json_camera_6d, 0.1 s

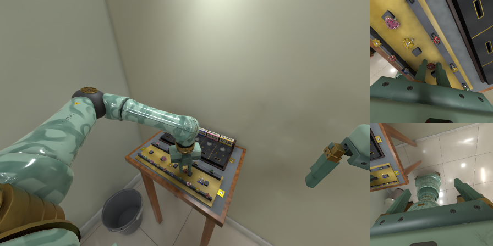R 294 127 209, 0 83 55, 84 30 -45, 110. L 1 190 509, 0 83 55, 99 -9 14, 22. Base. Head 32 34. Camera 435, 0 -83 -55
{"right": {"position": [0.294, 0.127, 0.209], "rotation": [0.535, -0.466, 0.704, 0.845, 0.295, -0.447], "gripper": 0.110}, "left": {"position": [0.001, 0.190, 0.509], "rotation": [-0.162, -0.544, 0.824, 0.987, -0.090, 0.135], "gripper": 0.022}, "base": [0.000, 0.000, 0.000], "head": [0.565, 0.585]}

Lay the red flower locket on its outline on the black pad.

{"right": {"position": [0.294, 0.127, 0.209], "rotation": [0.536, -0.467, 0.704, 0.844, 0.295, -0.447], "gripper": 0.110}, "left": {"position": [0.001, 0.187, 0.507], "rotation": [-0.163, -0.544, 0.823, 0.987, -0.090, 0.135], "gripper": 0.015}, "base": [0.000, 0.000, 0.000], "head": [0.565, 0.585]}
